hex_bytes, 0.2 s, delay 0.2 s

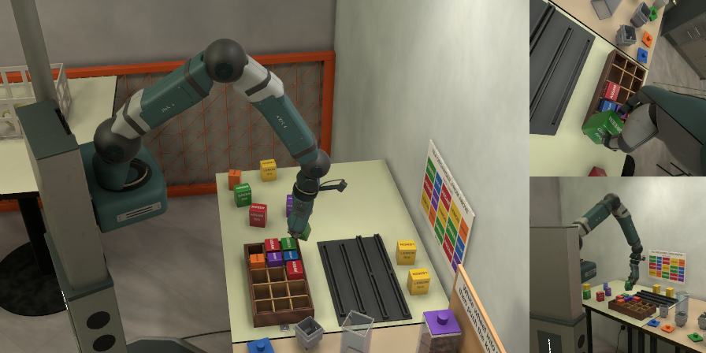R 72 1198 1356, -4 82 57, -38 52 -76, 22, tips 16 20 124, 15 71 126, 7 44 67. Base. Camera 1356, -1 60 80, 100 2 0

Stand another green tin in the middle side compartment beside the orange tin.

79198676E76C929B57ED3800800800800800800800800800800800800
